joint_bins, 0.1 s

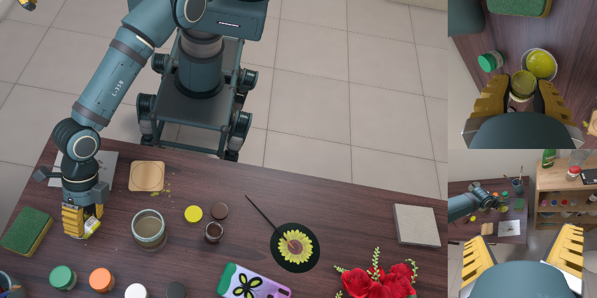R joints 17 0 -11 136 108 17 32, 475 -334 1099, 77 13 -62, 16 -99 0, 87. L joints -30 97 -29 33 -12 37 119, 761 -120 819, 51 7 -86, -84 22 -49, 37. Torso joints 134. Camera 998 143 1596, -52 0 -85, -15 98 9

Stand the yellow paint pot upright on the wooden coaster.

128 128 128 128 128 128 128 254 132 125 136 127 134 130 126 80 128
